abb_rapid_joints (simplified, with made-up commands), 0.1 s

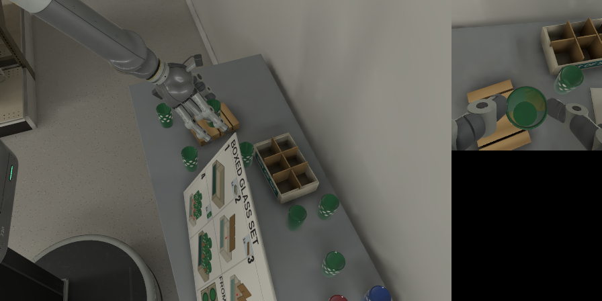R joints -76 51 -43 115 9 -2 138, 603 305 178, 64 -3 -77, -5 -100 0, 39, tips 0 -32 175, 30 97 176, 0 30 178, -30 95 176. Torso joints 858. Camera 538 -346 964, 9 53 -84, 98 -18 -2
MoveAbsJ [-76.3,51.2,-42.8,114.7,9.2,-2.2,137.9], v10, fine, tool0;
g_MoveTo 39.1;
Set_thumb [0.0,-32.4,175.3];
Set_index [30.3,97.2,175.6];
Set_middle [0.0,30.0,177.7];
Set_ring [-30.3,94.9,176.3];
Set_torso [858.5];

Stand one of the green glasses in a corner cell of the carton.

MoveAbsJ [-67.7,52.4,-39.3,107.4,7.2,-0.3,134.3], v400, fine, tool0;
g_MoveTo 24.2;
Set_thumb [0.0,-21.9,172.5];
Set_index [30.3,95.8,176.3];
Set_middle [0.0,12.9,172.3];
Set_ring [-30.3,95.1,176.2];
